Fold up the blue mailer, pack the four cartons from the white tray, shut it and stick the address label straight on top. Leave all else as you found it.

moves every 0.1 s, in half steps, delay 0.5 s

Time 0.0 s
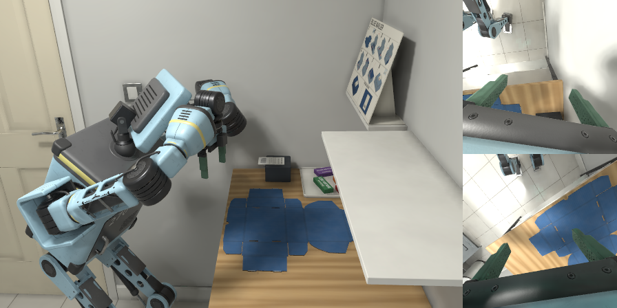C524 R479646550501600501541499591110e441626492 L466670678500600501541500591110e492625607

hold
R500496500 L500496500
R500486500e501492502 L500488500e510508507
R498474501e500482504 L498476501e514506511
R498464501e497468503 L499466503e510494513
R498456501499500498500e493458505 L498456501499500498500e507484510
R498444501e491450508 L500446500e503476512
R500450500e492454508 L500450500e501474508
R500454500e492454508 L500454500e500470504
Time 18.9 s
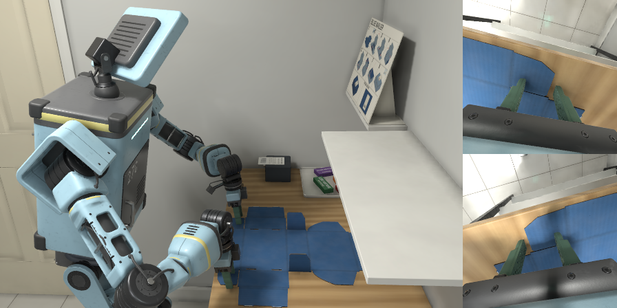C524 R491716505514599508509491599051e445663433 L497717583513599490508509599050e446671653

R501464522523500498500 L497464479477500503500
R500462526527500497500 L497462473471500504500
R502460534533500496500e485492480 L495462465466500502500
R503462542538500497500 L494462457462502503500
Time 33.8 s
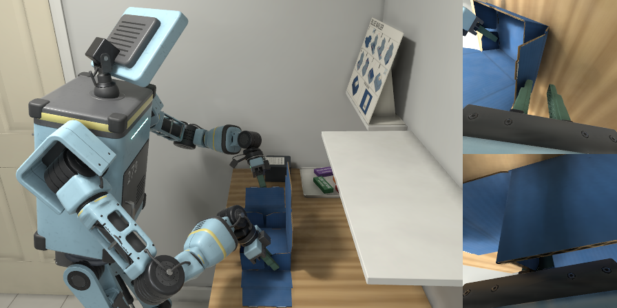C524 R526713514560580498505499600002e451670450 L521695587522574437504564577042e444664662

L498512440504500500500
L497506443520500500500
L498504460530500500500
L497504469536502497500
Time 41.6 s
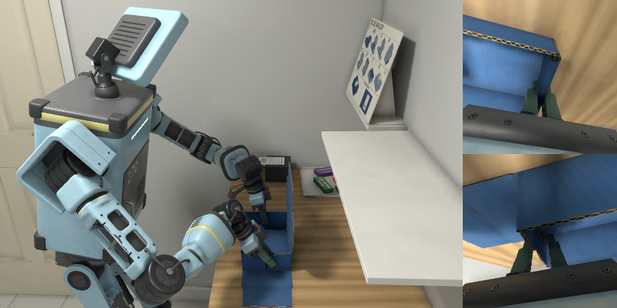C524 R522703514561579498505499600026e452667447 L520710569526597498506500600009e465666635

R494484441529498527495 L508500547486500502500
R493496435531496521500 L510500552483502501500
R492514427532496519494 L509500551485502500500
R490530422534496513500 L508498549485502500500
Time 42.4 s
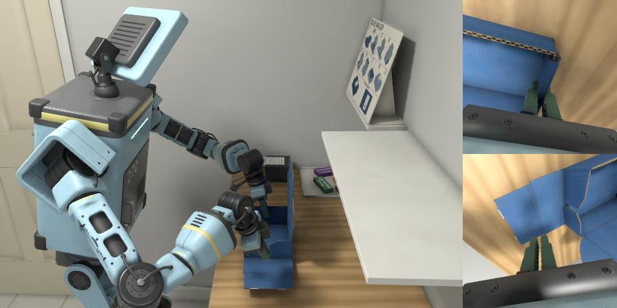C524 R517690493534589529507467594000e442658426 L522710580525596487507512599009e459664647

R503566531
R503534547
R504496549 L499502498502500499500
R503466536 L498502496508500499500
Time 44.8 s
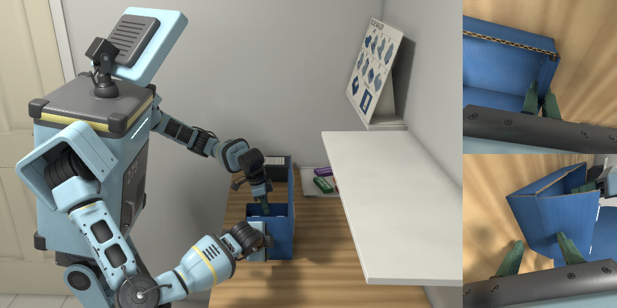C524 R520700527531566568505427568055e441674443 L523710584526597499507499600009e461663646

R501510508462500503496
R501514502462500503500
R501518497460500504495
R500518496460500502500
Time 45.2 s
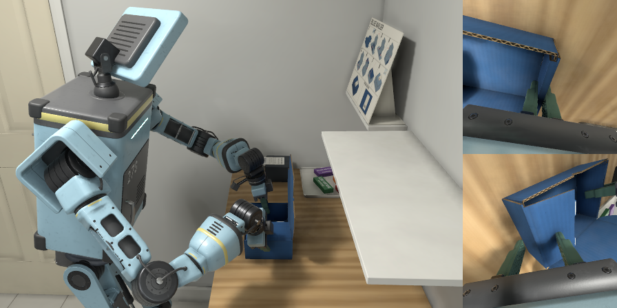C524 R520700532530582549507447584056e450670450 L523710584526597499507499600009e461663646

R501524497467500504496
R501538497475500507500
R499550498478500510496
R499552498480500509500
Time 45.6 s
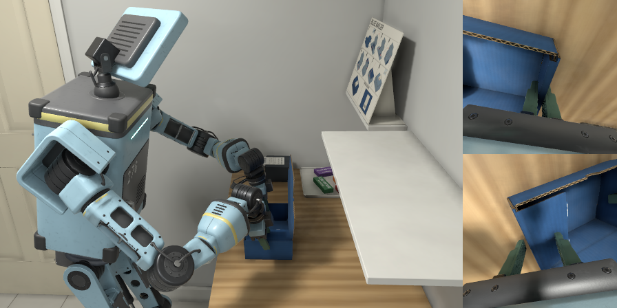C524 R520703533527593525508472596048e458666459 L523710583526597498507500600009e461664646

R501540497485500506495e509496525
R500520496493500503500
R500506496498500501490
R498500490500500500486
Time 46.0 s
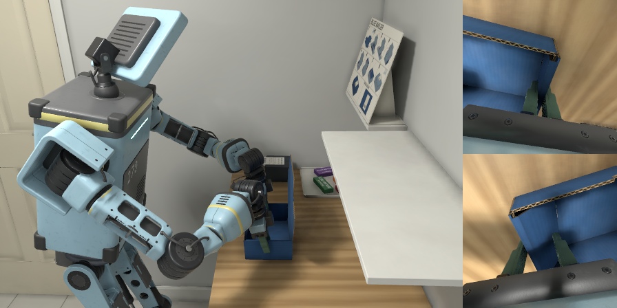C524 R520710533523597505508493599041e462664467 L523710583526597498507500600009e461664646

R498500490500500500490
R498498490498500501490
R500496491496500502490
R501498493498500501491
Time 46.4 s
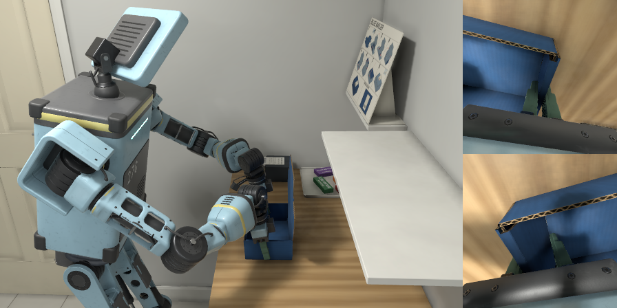C524 R520715532521598498509500600030e463664470 L523710583526597498507500600009e461664646

R500498496498500501492
R500498500498500501495
R501498502498502501495
R501500502500502500500
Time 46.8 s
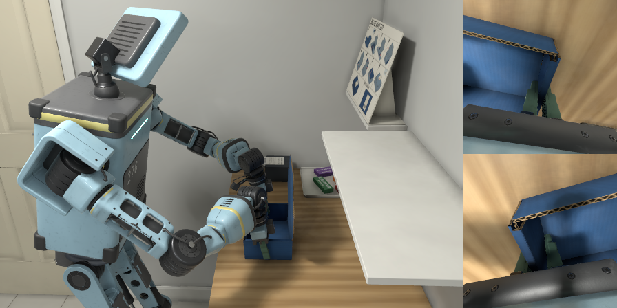C524 R520715530521598499508499600015e463664468 L523710583526597498508500600009e461664646

hold
hold
hold
R508496499499502487510
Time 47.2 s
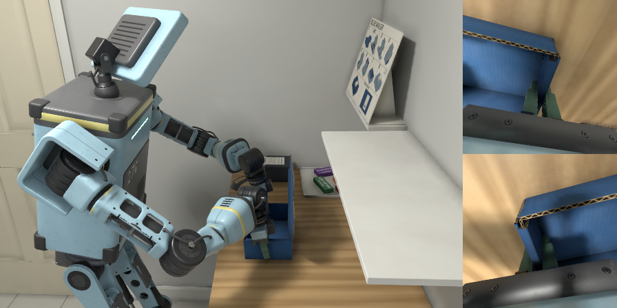C524 R520714529520598498508500600009e463664468 L523710583526597498508500600009e461664646

R515490495497502473507
R517488495489500470500
R515492494482498473504
R514490496479498477500
R510492493475498478503
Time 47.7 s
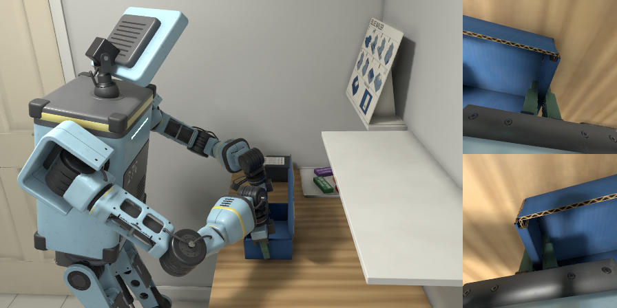C524 R520714529523597498508500600010e463664467 L523709583527596498508500600009e461664646

R510494493474496481500
R511496495474496481503
R510496493472496482500
R508498494473496483497e511490519
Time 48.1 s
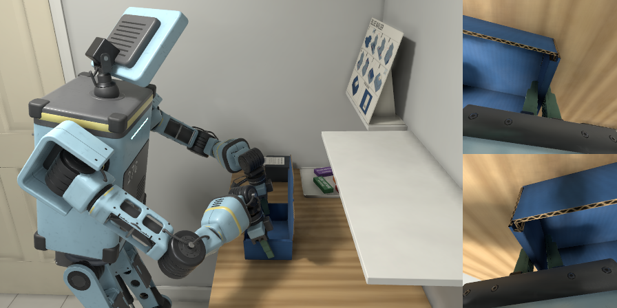C524 R524712528542590488508510599020e463664467 L523710583526597498508500600009e461664645

R507512495483498490500
R505526496
R502536495498502501509
R499540494
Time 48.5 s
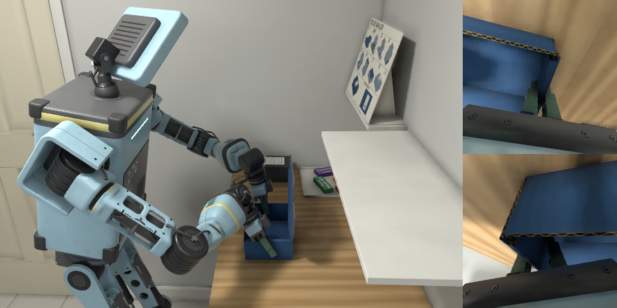C524 R526711527555579473507528596026e464663471 L523710583526597498507500600009e461664645

R499538494494504501509
R500540496
R500538496497502497509
hold
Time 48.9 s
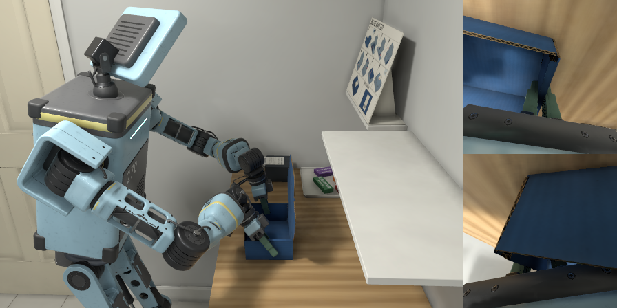C524 R527712527560575471506532595028e464662472 L523710583526597498507500600009e461663645

hold
hold
R504514494498502496500
R503496492501500497511
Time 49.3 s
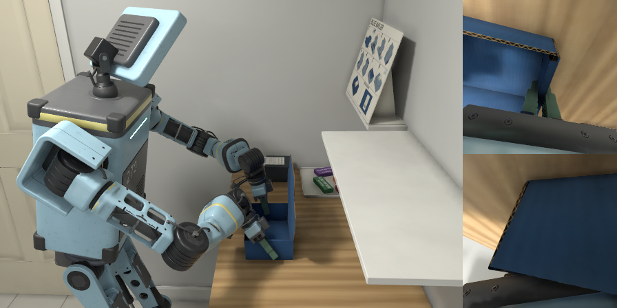C524 R526713527558576470506533594030e464663473 L523710583526597498507500600009e461664645

R503476492504500500500
R501456493511500504500 L505500507
R493440499521502508500e507476466 L520500535
R485436500529504516500 L534500564500500500517
R480436489530504519500 L527502562
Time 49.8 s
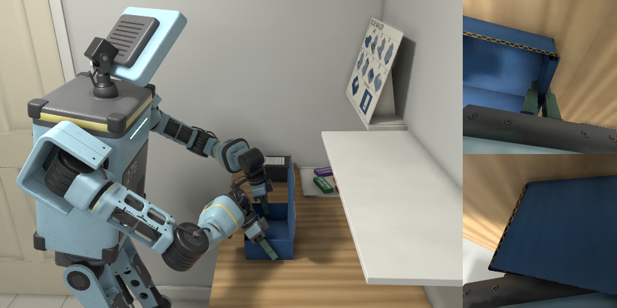C524 R526713527557577470506532594036e464663472 L523710583526597498507500600009e461664645

R477442467528506523500 L512498538508494499509
R477448427528506523500 L505468537e507478516
R475454398532504523500 L505434550515492500503
R473456374532502523497 L508432584515488500500
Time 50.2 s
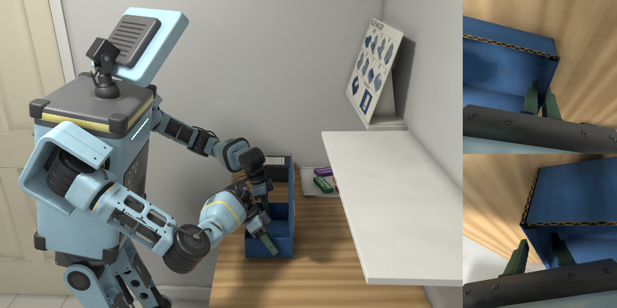C524 R525703527553583480504521598043e466660466 L525709586526596494510504599011e460662649

R499500503500500500500 L499502503500500500500
hold
L502500505
R497504493504496500503
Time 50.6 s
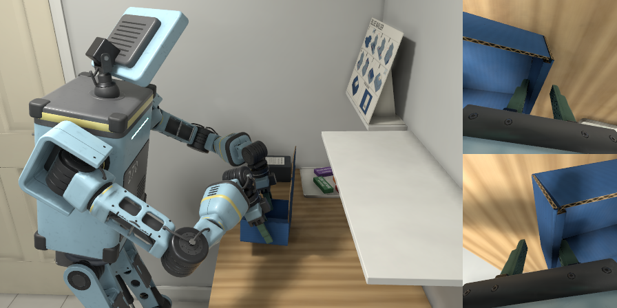C524 R521693523539592498506499600049e463659456 L526701585526596488514509599048e462658651

hold
R499502498
R499502498501498502500
R503508503503498501500 L504504514504496498500
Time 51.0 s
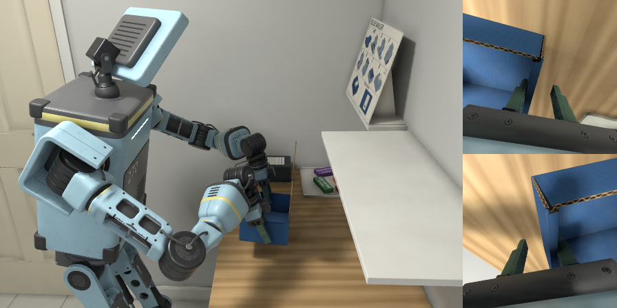C524 R520691523539592498508499600046e464659457 L525698584525595484516512598042e462659651

R510518513505496498500 L506508524507494497500
R518532525507494495500 L507516536510492493500
R523544532510492493500 L509524544512490493500
R524552535510490493500 L508530547512490493500
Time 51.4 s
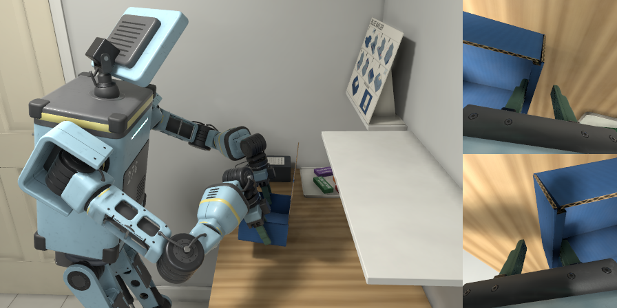C524 R520692523539592500507497600050e463659456 L525698584525596485516511598041e462659650

R525554533509490492500 L509534544512490493500
R520548526508492492500 L508532538510492493500
R512542517507494495500e493510505 L506530528507494495500
R506532508 L504526520505494496500
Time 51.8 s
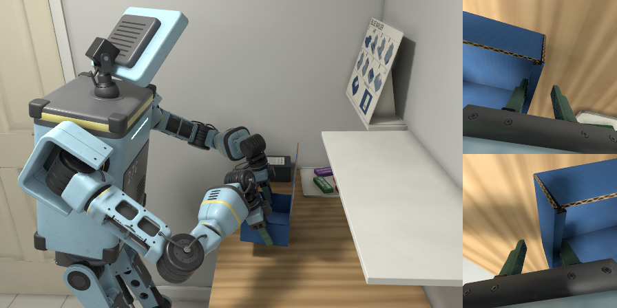C524 R523696527541591504504494600050e462662459 L526700588529595490512506599041e460659653

R503524501 L503520512
R501516497 L501514508
hold
R498504496503500501497
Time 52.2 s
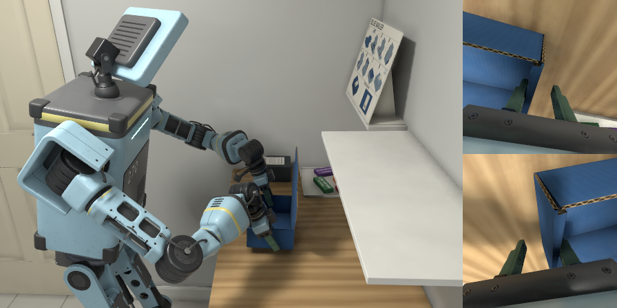C524 R528707534545589512498488599050e461665463 L527707595534594498508500600041e457660655

R498504496501500502496
hold
R499504494
hold
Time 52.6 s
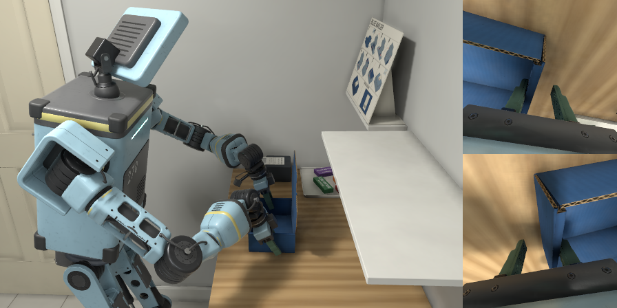C524 R529710535546588513497487599050e460666463 L528710596535594499506499600041e456661655

hold
hold
hold
hold
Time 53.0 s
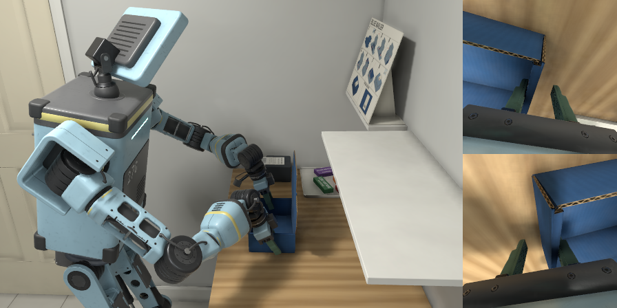C524 R528710535545588514497486599047e460666463 L528710596535594498506499600041e456661655

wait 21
R500504504500498500505 L500504496503498501511
R500498515 L499496487
R497460519 L495456483
R492420508 L491414495e518468512
R488408492501502502500 L493406518499500503500
R482424475502502505497 L498422540494502507500
R479450446502504510500 L506444567490502511500
R474472420503504516500e486486434 L512460582490502513497
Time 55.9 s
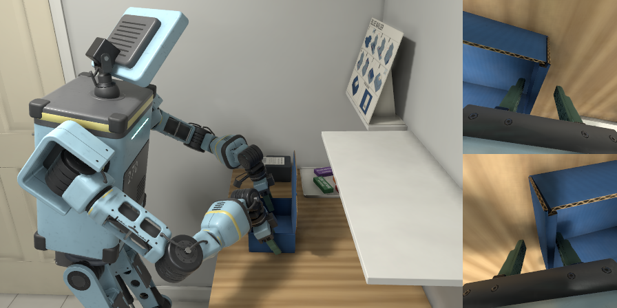C524 R528707537545588514496487599052e461665465 L527707594535594500506498600052e458661653

R472486405504506518497e477488423 L509480555493502510500
R471486404505506517500e469488424 L504494518
R470488402504506520497
R473486409504506518500
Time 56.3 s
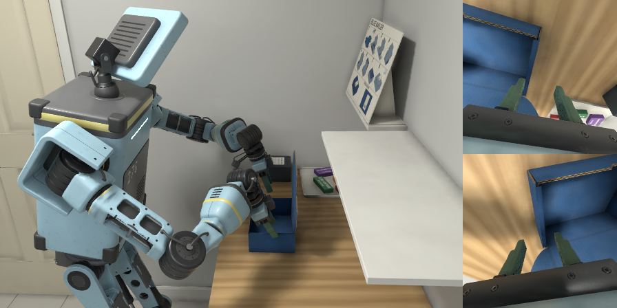C524 R525691531543589514498485599049e463660459 L527690603531595496506502600052e458652661

R482494444503504512497
R494498481
hold
hold
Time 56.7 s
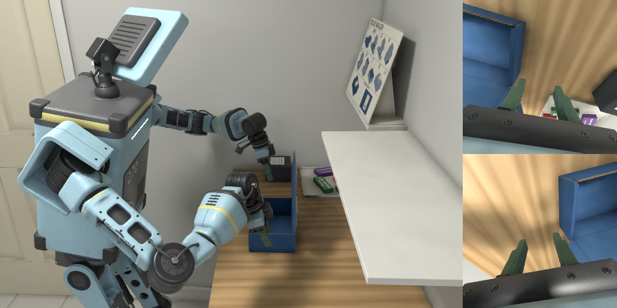C524 R519687511531594516504482598043e457658442 L528687610527596493507506600049e456649664

hold
R496502502 L498500501 B501500500
R492502501 L494500501 B504499500
R486500504 L488500503 B506499500
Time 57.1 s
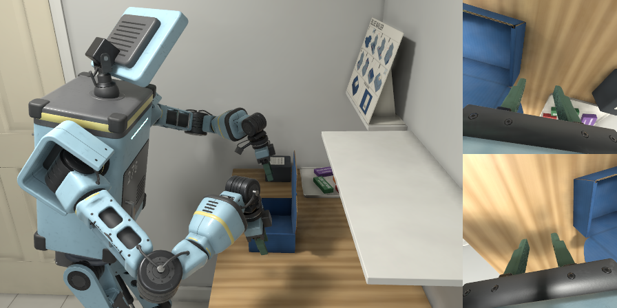C524 R516686503526595516507481598040e454657437 L528687610527596493507505600049e456649664

R484500503 L486502502 B509499501
R479502503 L480502504 B511498501
R476500504 L476500506 B512498501
R474500505 L476500504500502500500 B513497501
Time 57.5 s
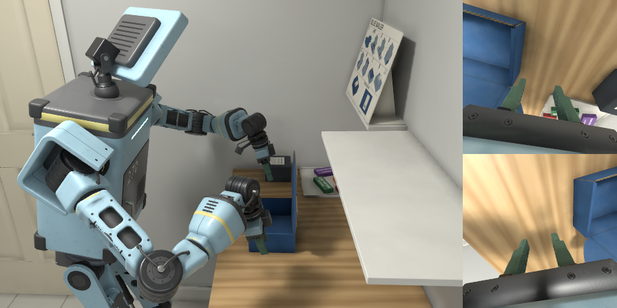C524 R516687504527595516507481598040e455657437 L528687610527596493507505600049e456649664

R470500507 L474500505 B515497501
R470502507 L472500506 B515497501
R471502504500502500500 L472502506 B515498502
R470500507 L474502505 B515498502
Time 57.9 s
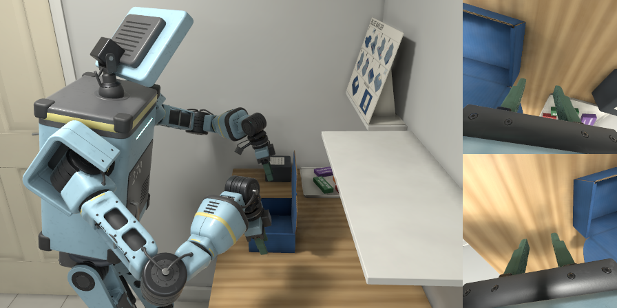C524 R516687503527595516507481598040e457658435 L528687610527596493507506600049e457649666

R472500506 L474500505 B514498501
R476500504 L477500503 B512498501
R479500503 L481500502 B510498501
R482500504 L484500503 B508498501
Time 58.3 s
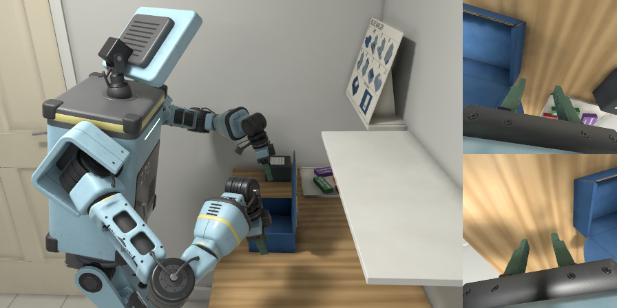C524 R516687503527595516507481598040e462659432 L528688610527596493507506600049e459647668

R486500502 L487500501 B506499500
R492500501 L492500501 B504499500
L496500502
hold
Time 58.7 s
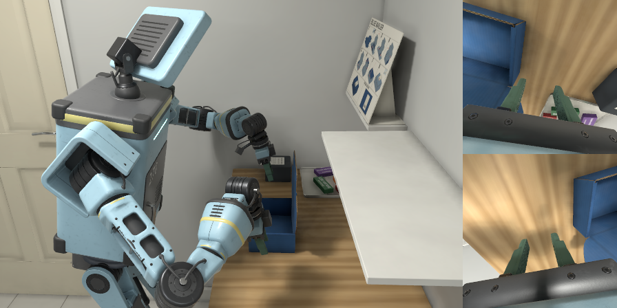C524 R516687503527595516507481598040e466660431 L528688610527596493507506600049e460646670

hold
hold
hold
hold
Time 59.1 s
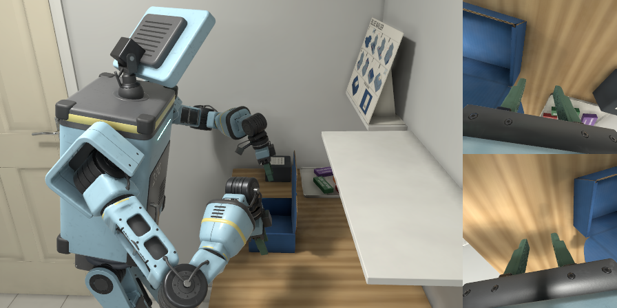C524 R517687503527595516507481598040e467661430 L528688610527596493507506600049e461646670

R500498500 L500498500
R500496500e506506499 L500496500e503504503
Re513514501 Le506510504
Re518524501 Le511516506
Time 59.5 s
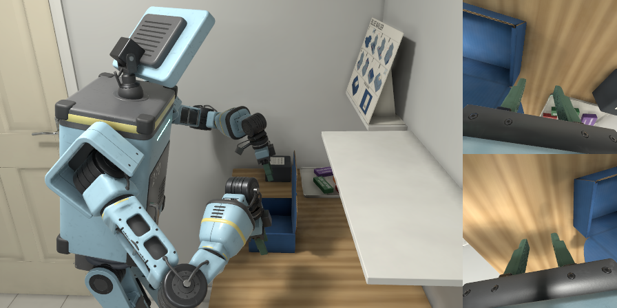C524 R516687503527595516507481598040e467661430 L528688610527596493507506600049e461646670

R502494499e525526502 L502494499e512518508
Re528530503 Le516524506
Re533534505 Le516528506
R501496502e536538508 Le518530505
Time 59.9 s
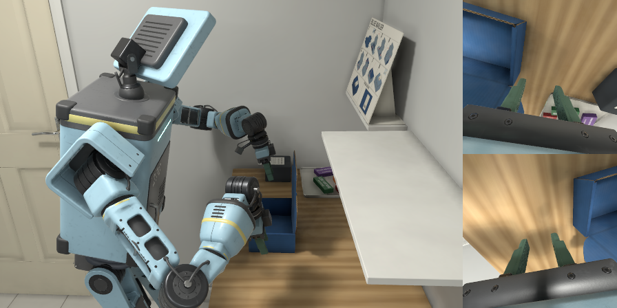C524 R516687503526595516507481598040e468662430 L528688610527596493507506600049e462647670

Re537538510 Le519532505
Re537536510 Le519534503
Re535536511 L499498498e521534502
R502500499e534534513 L499500498e520536500
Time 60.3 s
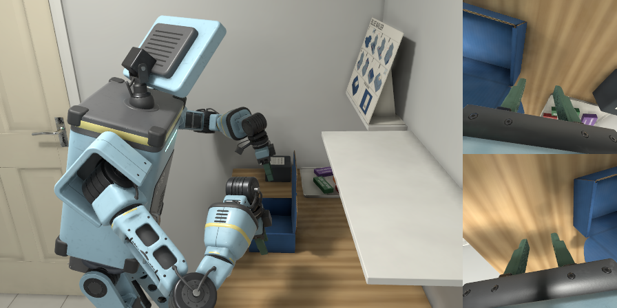C524 R516686503527595516507481598040e474669430 L528687610527596493507506600049e465651672

Re536522506 Le520534500
R500500500e536510497 L500500500e521534497
Re532502493 L500500500e519532498
R500502500e525498493 Le516526497
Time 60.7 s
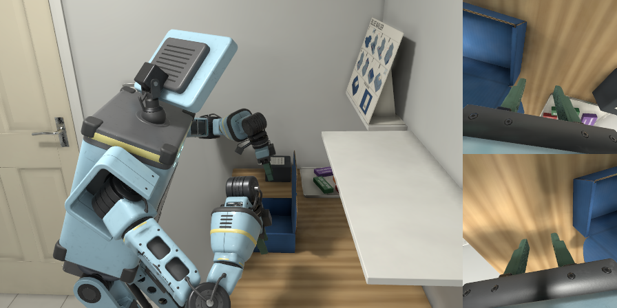C524 R516686503527595516507481598040e482677433 L528687610527596493506506600049e469659672

Re517498495 L500502500e512520497
R500502500e512500497 Le508516499
Re507502497
hold
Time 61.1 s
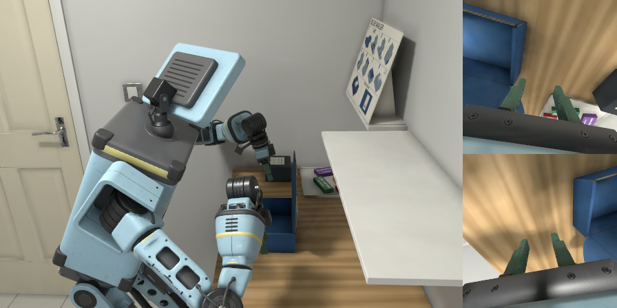C524 R516686503527595516507481598040e489680433 L528687610527596493506506600049e473666672

hold
hold
hold
L510504522500484500503e487480515
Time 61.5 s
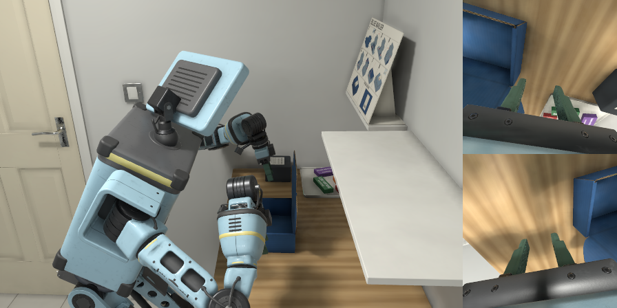C524 R516687503527595516507481598040e492680432 L528687610527596493506506600049e475669672

L520506546501468502504e479468522
L525506557501462502500
L524506555500462500500
L523506553500462500500
L524506555501462502503
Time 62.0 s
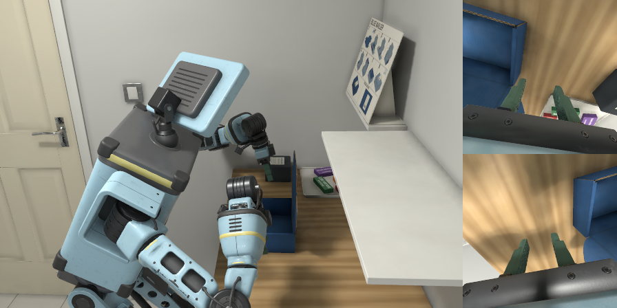C524 R516687503527595516507481598040e492680432 L528687610527596493505506600049e475668673

L524506555501462502500
L524506555501462502500
L524506555501462502500
L523506553501462502503
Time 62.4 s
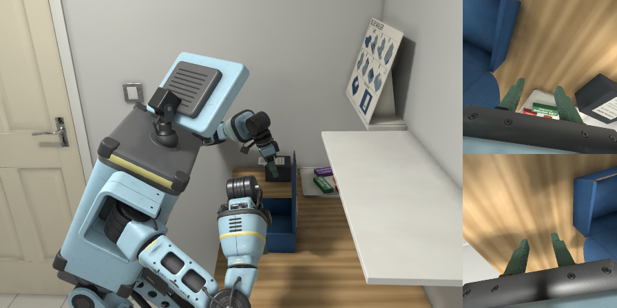C524 R516687503527595516507481598040e492680432 L534689622527596501477505597053e471664676

L526504550500462500500
L528504544500462500500e512490497
L535506535503462501500e524494490
L540506526503460501500e534498483
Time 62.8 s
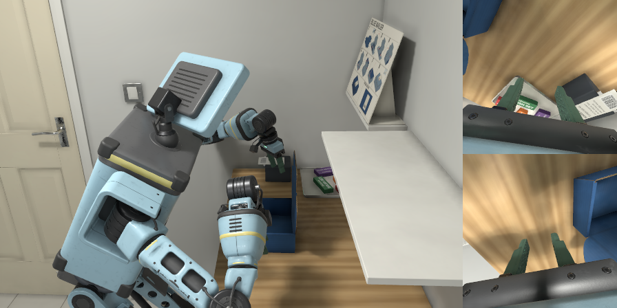C524 R516687503527595516507481598040e492680432 L539690634524597509451504587056e470664676

L545506513501462502500e541494480
L549504507501462502500e548490475
L554504498500462500500e553486470
L556504493500462500500e556486464
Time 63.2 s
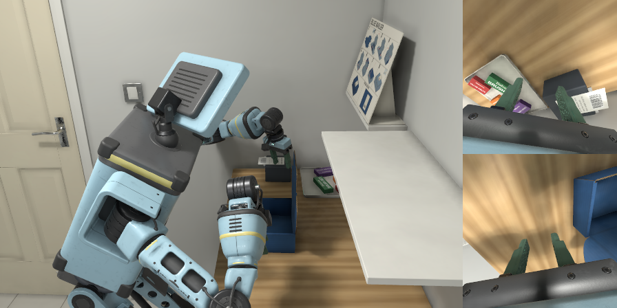C524 R516687503527595516507481598040e492680432 L545691644520597515428504569059e473663675

L558504492501462502500e557486460
L558504492501462502500e558490453
L558504492500462500500e556494449
L558504492500462500500
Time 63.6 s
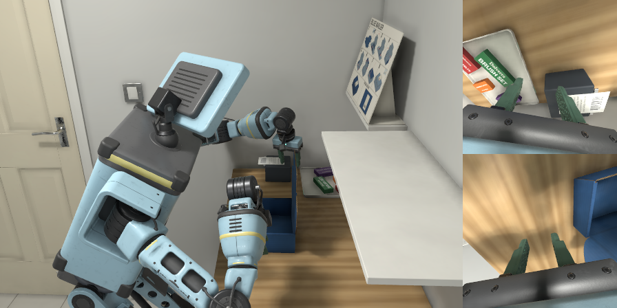C524 R516686503527595516507481598040e492680432 L555692647513597521411502546059e483661669

L558506492501462502500
L558506492501464502500
L555506491500464500500
L551504493500466500500
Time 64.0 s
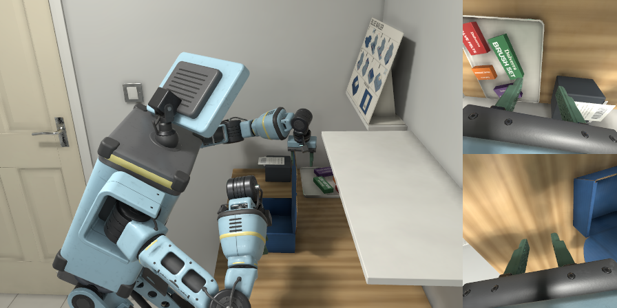C524 R516687503527595516507481598040e492680432 L567693645505597524402501519059e496659660

L535502495500478500500
L514502498502492499500
hold
hold
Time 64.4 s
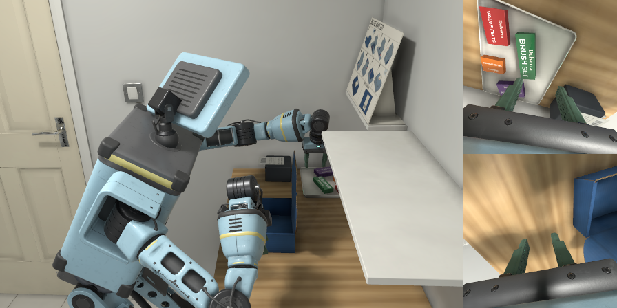C524 R516687503527595516507481598040e492680432 L580693644497597525400500490059e508656645

L499534507
L499568512
L499580513
L500572511
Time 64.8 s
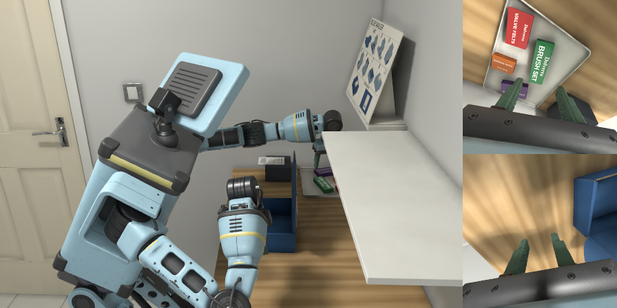C524 R516687503527595516507481598040e492680432 L586694643494597525403500476059e513653637

L500564504
L500554500
L500532500
hold
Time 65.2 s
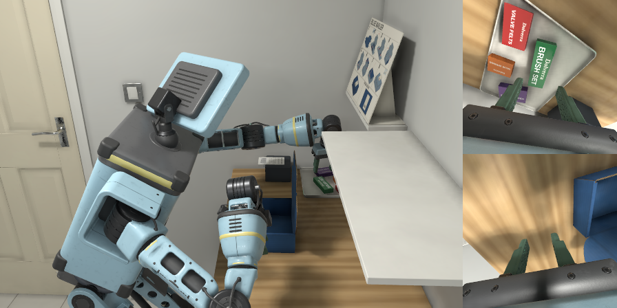C524 R516687503527595516507481598040e492680432 L585703645494597525403500477059e512659638

hold
L500500500500500500497
L500500500500500500496
L500500500500500500497
